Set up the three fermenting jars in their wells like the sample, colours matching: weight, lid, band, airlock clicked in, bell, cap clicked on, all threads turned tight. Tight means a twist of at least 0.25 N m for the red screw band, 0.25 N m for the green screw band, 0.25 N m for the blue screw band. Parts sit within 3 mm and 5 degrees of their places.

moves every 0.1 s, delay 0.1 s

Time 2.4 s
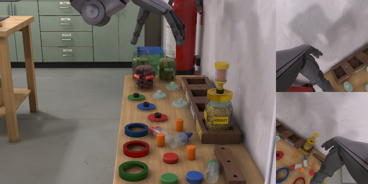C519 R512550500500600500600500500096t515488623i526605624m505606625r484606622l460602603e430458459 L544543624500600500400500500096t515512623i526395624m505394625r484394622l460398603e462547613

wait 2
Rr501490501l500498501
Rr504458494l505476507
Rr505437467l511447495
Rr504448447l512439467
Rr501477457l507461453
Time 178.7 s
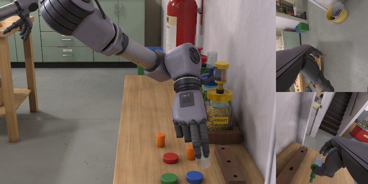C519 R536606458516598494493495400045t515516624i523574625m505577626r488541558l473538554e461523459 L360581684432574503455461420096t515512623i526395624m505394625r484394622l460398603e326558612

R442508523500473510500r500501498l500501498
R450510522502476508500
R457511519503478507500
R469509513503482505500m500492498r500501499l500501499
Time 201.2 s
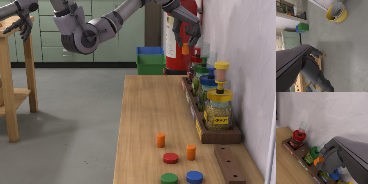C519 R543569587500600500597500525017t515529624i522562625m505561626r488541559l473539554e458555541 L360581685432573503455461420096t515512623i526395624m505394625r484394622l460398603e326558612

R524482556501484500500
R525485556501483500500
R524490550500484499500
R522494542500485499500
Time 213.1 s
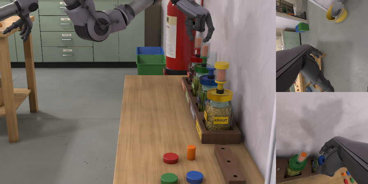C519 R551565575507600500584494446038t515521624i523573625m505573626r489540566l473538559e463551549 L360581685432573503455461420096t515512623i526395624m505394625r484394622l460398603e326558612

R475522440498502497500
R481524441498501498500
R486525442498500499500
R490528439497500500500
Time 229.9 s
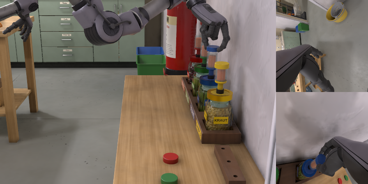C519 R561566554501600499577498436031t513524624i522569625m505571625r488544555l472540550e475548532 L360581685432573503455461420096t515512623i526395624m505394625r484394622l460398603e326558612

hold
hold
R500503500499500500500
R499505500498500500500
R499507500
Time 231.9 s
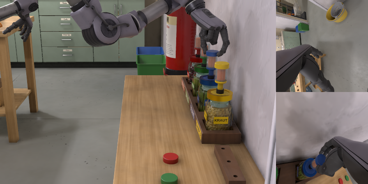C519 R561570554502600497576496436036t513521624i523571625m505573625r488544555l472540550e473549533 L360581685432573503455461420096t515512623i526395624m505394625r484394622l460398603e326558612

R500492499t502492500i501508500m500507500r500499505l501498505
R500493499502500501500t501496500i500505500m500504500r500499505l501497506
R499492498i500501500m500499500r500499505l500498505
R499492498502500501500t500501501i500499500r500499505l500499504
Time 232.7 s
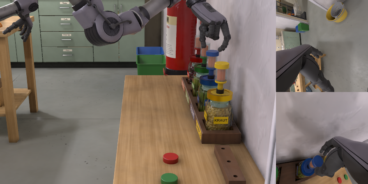C519 R560565553500600500577500436048t515515625i523578625m505578626r489540565l473537559e475548531 L360581685432573503455461420096t515512623i526395624m505394625r484394622l460398603e326558612

Rt500502500i500498500m500498500
Rt500505500i500495500m500495500
Rm500495500
Rt500505500i500495500m500495500
Rt500505500i500495500m500494500
Rt500505500i500495500m500495500
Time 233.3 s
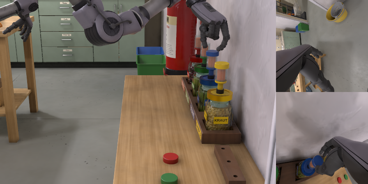C519 R560565553500600500577500436038t515520625i523573625m505573626r489540566l473537559e475548531 L360581685432573503455461420096t515512623i526395624m505394625r484394622l460398603e326558612

Rt500505500i500495500m500494500
Rt500505500i500495500m500494500
Rt500505500i500495500m500494500
Rt500505500i500495500m500494500
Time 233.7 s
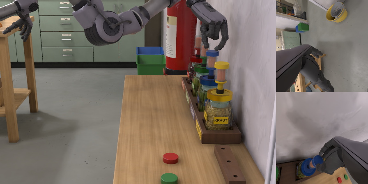C519 R560565553500600500577500436027t515525625i522568625m505567626r489540566l473537559e475548531 L360581685432573503455461420096t515512623i526395624m505394625r484394622l460398603e326558612

Rt500505500i500495500m500494500
Rt500505500i500495500m500494500
Rt500506500i500495500
Rt500502500i500499500m500499500
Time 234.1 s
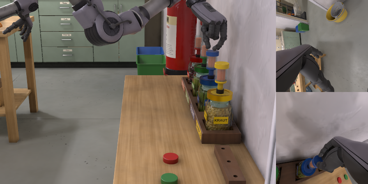C519 R560565553500600500577500436014t515531625i522562625m505559626r489540566l473537559e475548531 L360581685432573503455461420096t515512623i526395624m505394625r484394622l460398603e326558612

Rt501511496i500495498m500495497r500500499l500501499
Rt500502500i500498500m500500499r500501500l500501500
Rt501507498i500497499m500497499
R501502500t501512496i500494498m500495498r500501498l500500498
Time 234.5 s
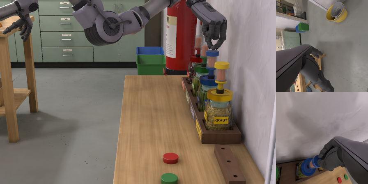C519 R560565553500600500577500436000t515540623i521556624m505554624r489540565l473538559e475548531 L360581685432573503455461420096t515512623i526395624m505394625r484394622l460398603e326558612

R501503500t500498501i500500501m500501501r500500501l500499500
R499506500i500502501
R498508500499500501500
R497509500499500502500
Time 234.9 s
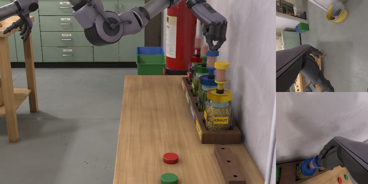C519 R560566553500600500577500436000t515540624i521556625m505555625r489540566l473537559e475548531 L360581685432574503455461420096t515512623i526395624m505394625r484394622l460398603e326558612

R496512499
R495515499499500503500t500496501
R494517499m500501501
R493517499t500496501i500502501m500502501
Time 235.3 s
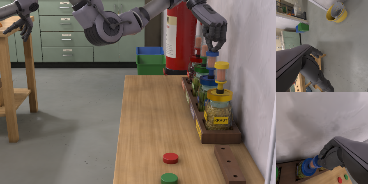C519 R560567553499600500577501436001t515539624i521555625m505555624r489540567l473537559e475548531 L361581685432574503455461420096t515512623i526395624m505394625r484394622l460398603e326558612

Rt500495501
R495512499m500502501
R497506499500500501500m500503501
R498501500500500499500t499495501i500503501
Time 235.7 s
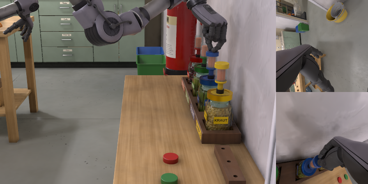C519 R560567553499600500576501436001t515539624i521555625m505555625r489540567l473537559e475548531 L361582685432574503455461420096t515512623i526395624m505394625r484394622l460398603e326558612

R499496500t499494502i500503502
R500495500
Rt500500501i500499500m500499500
Rt501503499i500498499
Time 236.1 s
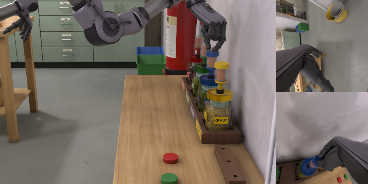C519 R560566553500600500577500436009t515534625i521558626m505558626r489540567l473537559e475548531 L360581685432573503455461420096t515512623i526395624m505394625r484394622l460398603e326558612

Rt501504499
Rt500502499
Rt500497500i500504500m500504500
Rt500493500i501508500m500507500
Rt500490500i501510500m500510500
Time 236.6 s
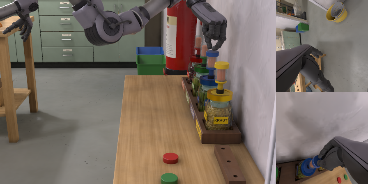C519 R560565553500600500576500436006t515536625i521557626m505558626r489540567l473537559e475548531 L360581685432573503455461420096t515512623i526395624m505394625r484394622l460398603e326558612

Rt500489500i501511500m500511500
Rt500488500i501511500m500511500
Rt500489500i501511500m500511500
Rt500492500
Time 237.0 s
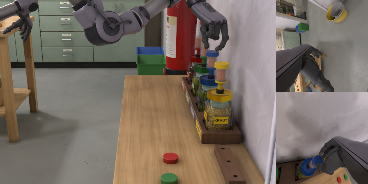C519 R560565553500600500576500436032t515524625i523570626m505570626r489540567l473537559e475548531 L360581685432573503455461420096t515512623i526395624m505394625r484394622l460398603e326558612

hold
hold
hold
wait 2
R501503500
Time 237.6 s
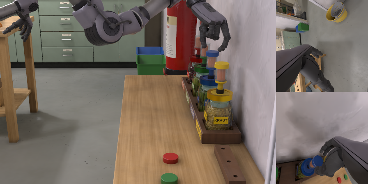C519 R560565553500600500576500436047t515516625i523578626m505578626r489540567l473537559e475548531 L360581685432573503455461420096t515512623i526395624m505394625r484394622l460398603e326558612

R501506500
R500508500
R499508500
R499507500
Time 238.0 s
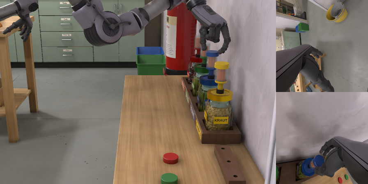C519 R560568553500600500576500436047t515516625i523578626m505578626r489540567l473537559e475548531 L360581685432573503455461420096t515512623i526395624m505394625r484394622l460398603e326558612

R500506500
hold
hold
hold
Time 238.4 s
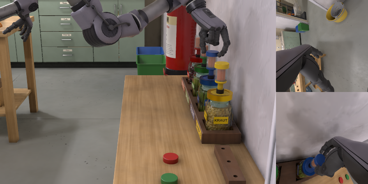C519 R560570553500600500576500436047t515516625i523578626m505578626r489540567l473537559e474549531 L360581685432573503455461420096t515512623i526395624m505394625r484394622l460398603e326558612

Rt500505500i500496500m500496500
Rt500507500i499495500m500495500
Ri499494500m500495500
Rt500505500i499494500m500494500
Rt500500499i499494500m500494500
Rt500506499i500497499m500497499r500500499
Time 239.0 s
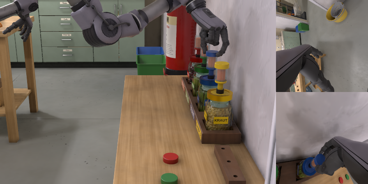C519 R560570553500600500576500436036t515520625i523571626m505571626r489540567l473537559e474549531 L360581685432573503455461420096t515512623i526395624m505394625r484394622l460398603e326558612

Rt501518496i499493498m500494497r500500497l500501498
Rt502529492i499489497m500490496l500500497
Rt503530490i499486496m500487495r500500497
Ri499485496m500486495r500500497l500500498
Rt502528491r500500497l500500498
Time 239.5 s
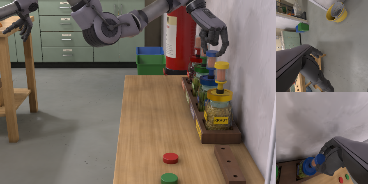C519 R560570553500600500576500436033t515523624i523571625m505571625r489540563l473537557e474549531 L360581685432573503455461420096t515512623i526395624m505394625r484394622l460398603e326558612

R501498500501500499500i499485496r500500497l500500498
R501497500r500500497l500500498
R501497500
Rr500501497l500501498
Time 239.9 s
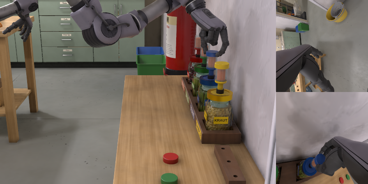C519 R560570553500600500576500435033t515523624i523570625m505571625r489540559l473537554e474549531 L360581685432573503455461420096t515512623i526395624m505394625r484394622l460398603e326558612

hold
hold
R501499505498500500500t503528491r500501499l500501499
R500500509495500500500
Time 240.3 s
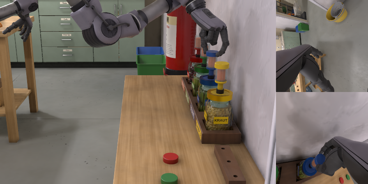C519 R560570553501600500576500436033t514523624i523570625m505571625r488541557l473538552e474549531 L360581685432573503455461420096t515512623i526395624m505394625r484394622l460398603e326558612

R500500511495500501500
R499500509496500501500
R499500505t504528491r500501499l500501499
R499500501
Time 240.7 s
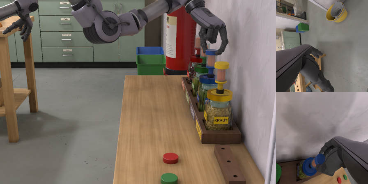C519 R560570557500600493576496436033t514523624i523570625m505571625r488542556l472539552e474548537 L360581684432573503455461420096t515512623i526395624m505394625r484394622l460398603e326558612

R500501495502500500500
R500501491505500500500
R500502490505500500500
R500501493504500500500
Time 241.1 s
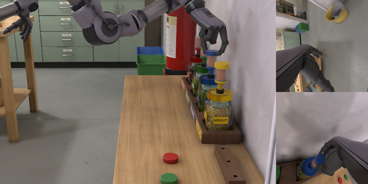C519 R560570554500600497576498435033t514523624i523570625m505571625r488543555l472540551e473549534 L360581684432574503455461420096t515512623i526395624m505394625r484394622l460398603e326558612

R500501497
R500501499501500501500
hold
hold
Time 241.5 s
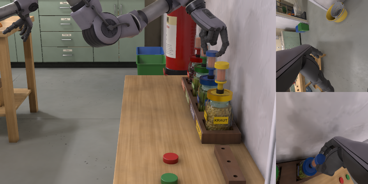C519 R560570553500600500576500436032t514523624i523570625m505571625r488543555l472540551e474549531 L360581685432573503455461420096t515512623i526395624m505394625r484394622l460398603e326558612

Rt503522494i499489498m500490497
R500500499500499500500t501508498i500496499m500496499
Rt500499500i500501500m500501500
hold
Ri500501500m500501500
Rt500501500i500501500m500501500
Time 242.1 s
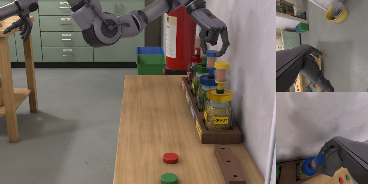C519 R560570553500600500577500436037t514520624i523572625m505573625r488543555l472540551e474549531 L360581685432573503455461420096t515512623i526395624m505394625r484394622l460398603e326558612

Rt500498500i500503500m500503500
R500498499t500494500i501507500m500507500r500499503l500499502
R497490497500501499500t500489499i501510500m500510500r500497506l501498505
R492483493500503498500t500491500i501509500m500509500r500498507l501498507
R479492479499506495500t500495500m500505500r500498506
R466508464498509494500i500502500m500501500r500499505l500500504
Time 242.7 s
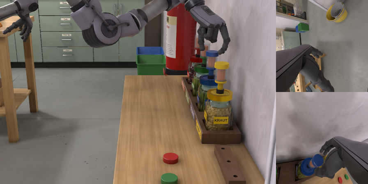C519 R559568552501600500576499435053t514513624i523580625m505581625r488541559l473538554e474549529 L360581685432574503455461420096t515512623i526395624m505394625r484394622l460398603e326558612

R459520455497509495500l500500502
R463523454497508495500r500500502
R468526451497507497500
R473528448497506499500
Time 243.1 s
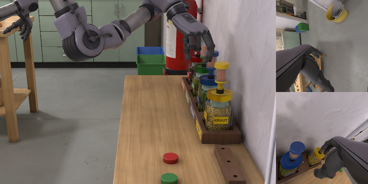C519 R544572535510599496567490426059t514510624i524583625m505583625r489540566l473538559e461555510 L360581685432574503455461420096t515512623i526395624m505394625r484394622l460398603e326558612

R479527447497504500500
R482528446497504500500
R484529444498504501500
R485529444498504502500
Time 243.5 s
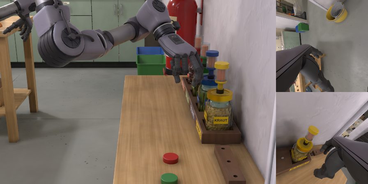C519 R535584512511599491561486422059t514510624i524583625m505583625r489540566l473538559e452549483 L360581685432574503455461420096t515512623i526395624m505394625r484394622l460398603e326558612

R486528445498504502500
R486528445499504502500
R486528443500503503500
R487527443501503503500
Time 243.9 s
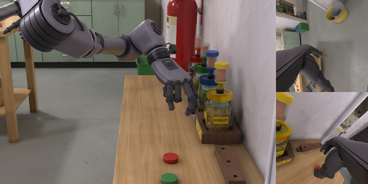C519 R528596489508599488557486419059t514510624i524583625m505583625r489540566l473538559e450533462 L360581685432574503455461420096t515512623i526395624m505394625r484394622l460398603e326558612

R487527444502504503500
R486528444504504503500
R488526450506504503500
R490522458507503502500
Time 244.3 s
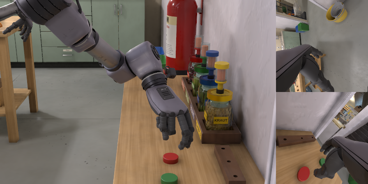C519 R523607468504599490554489416059t514510624i524583625m505583625r489540566l473538559e452516451 L360581685432574503455461420096t515512623i526395624m505394625r484394622l460398603e326558612

R493517471506503502500
R495512481504502501500
R498506492
R499502497501500500500
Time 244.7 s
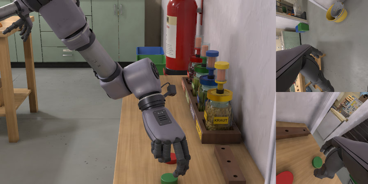C519 R519616452500600499550499413059t514510624i524583625m505583625r489540566l473538559e452511448 L360581685432574503455461420096t515512623i526395624m505394625r484394622l460398603e326558612

hold
hold
R500510500t501502500i500498500m500499500
R500519500t501506500i499495500m500495500
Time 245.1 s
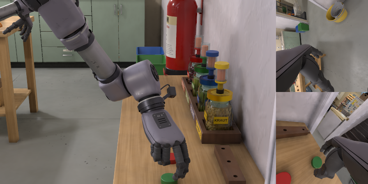C519 R519616451500600500550500413059t514510624i524583625m505583625r489540566l473538559e452511448 L360581685432573503455461420096t515512623i526395624m505394625r484394622l460398603e326558612

R499520501t500509500i499491500m500492500
R500512500t500511500i499490500m500489500
Rt500511500i499489500m500489500
R499501500t500510500i499489500m500489500
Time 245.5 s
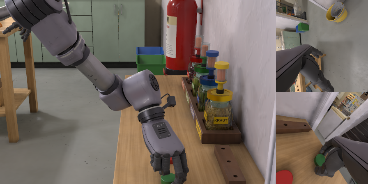C519 R519623451500600500550500413042t515518624i523575625m505576625r489540566l473538559e447521452 L360581685432573503455461420096t515512623i526395624m505394625r484394622l460398603e326558612

Rt500503500i500498500m500501500
Rt501507499i500498499m500498499r500500499
Rt501515496i500495498m500494497r500500497l500500498
R500499500t502521494i499490497m500489496
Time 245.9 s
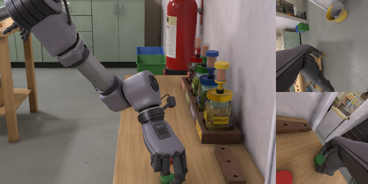C519 R519623451500600500550500413035t515521625i523571625m505572625r489540565l473538559e447521452 L360581685432573503455461420096t515512623i526395624m505394625r484394622l460398603e326558612

R500489500r500500497l500500497
R501478505t502521495i499488498m500488497r500500497
R505471523499499500500l500500498
R509471544499497501500r500500497l500500498
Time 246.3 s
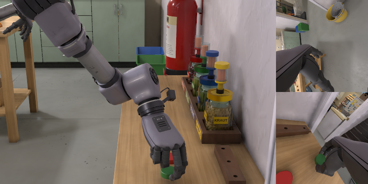C519 R519618452500600500550500413033t515522624i523570625m505571625r489540562l473538556e450515449 L360581685432573503455461420096t515512623i526395624m505394625r484394622l460398603e326558612

R511474558499496501500i499489497r500501497l500500498
R512476563500496500500
R511477564500496500500r500501498l500501498
R511476564501496500500
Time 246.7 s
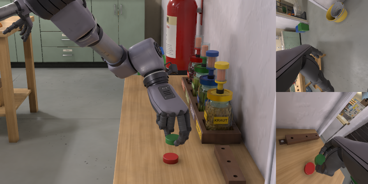C519 R524606476500600499554499416033t515522624i522569625m505570625r488541558l473538554e455515451 L360581685432573503455461420096t515512623i526395624m505394625r484394622l460398603e326558612

R512476564501496500500r500501498l500501498
R512475563501496500500
R511475563501496500500
R511474564500495500500r500501499l500501499
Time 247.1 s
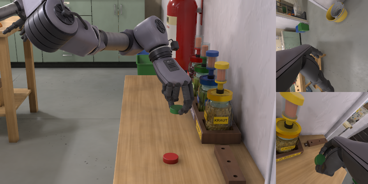C519 R528597499500600500559500419033t515522624i522569625m505570625r488542556l473539552e452535465 L360581684432573503455461420096t515512623i526395624m505394625r484394622l460398603e326558612

R511473564500495500500
R512473564500496500500
R513473562500497500500
R513474561500496499500
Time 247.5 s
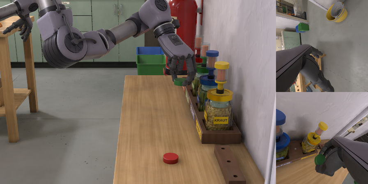C519 R533584529500600500564500423033t515522624i522569625m505570625r488543555l472540551e453554495 L360581685432573503455461420096t515512623i526395624m505394625r484394622l460398603e326558612

R515474561500496499500
R517474562500497500500
R521475559500497500500
R525477559500496500500
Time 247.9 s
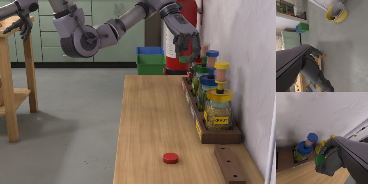C519 R540573554500600500568500426033t515522624i522569625m505570625r488543555l472540551e458557529 L360581685432573503455461420096t515512623i526395624m505394625r484394622l460398603e326558612

R530480559500495500500
R532484555501495500500
R532490549501494500500
R529496541501494499500
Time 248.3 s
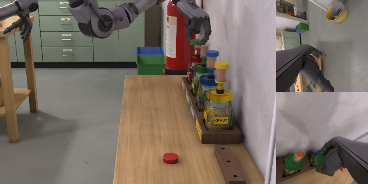C519 R552565578500600500573500431033t515522624i522569625m505570625r488543555l472540551e468547553 L360581685432573503455461420096t515512623i526395624m505394625r484394622l460398603e326558612

R522501529500496499500
R514503519500497500500
R507503508
hold
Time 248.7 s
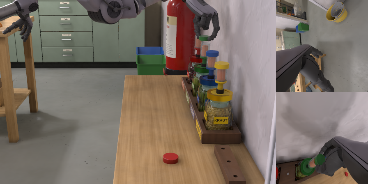C519 R560565589500600499576500435033t515522624i522569625m505570625r488543555l472540551e474537563 L360581685432573503455461420096t515512623i526395624m505394625r484394622l460398603e326558612

hold
hold
R501503500501500500500
R502506500502500500500
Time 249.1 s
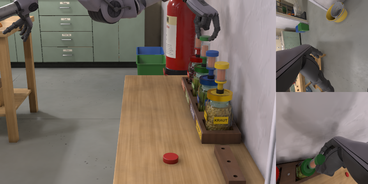C519 R560565590500600500577500436033t515522624i522569625m505570625r488543555l472540551e474537564 L360581685432573503455461420096t515512623i526395624m505394625r484394622l460398603e326558612

R502508500
R501508500
R500508500
R500507500
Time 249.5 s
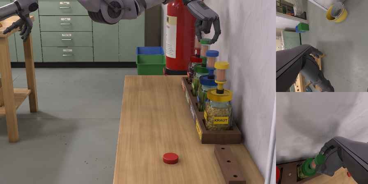C519 R561568590500600502577501436033t515522624i522569625m505570625r488543555l472540551e474537563 L360581685432573503455461420096t515512623i526395624m505394625r484394622l460398603e326558612

R500505500
hold
hold
hold
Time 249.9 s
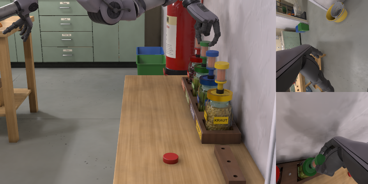C519 R561570590500600501577501436033t515521624i522569625m505570625r488543555l472540551e474538563 L360581685432573503455461420096t515512623i526395624m505394625r484394622l460398603e326558612

R499503500500500501500t503535488i499483495m500483493r500500501
R498506499t506550476i498475491m500475488
R496509499499500502500t506550475i498474491
R495513498t508551474i498474491m500474488
R494515498499499503500i498474490
